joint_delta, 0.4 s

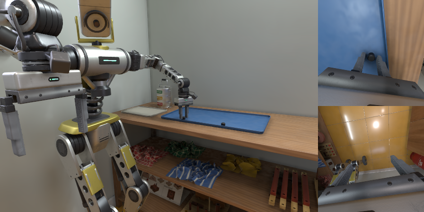R joints -16 117 8 107 112 -74 19, 377 -413 212, 0 0 -100, 0 -100 0, 110. L joints 80 102 -110 119 -103 63 -9, 252 450 25, 0 0 -100, -49 -87 0, 33. Torso joints 415. Base. Camera 723 -593 332, -52 83 -20, 85 52 -4

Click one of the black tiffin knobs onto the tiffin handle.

L493495492496493486505500 B500500500
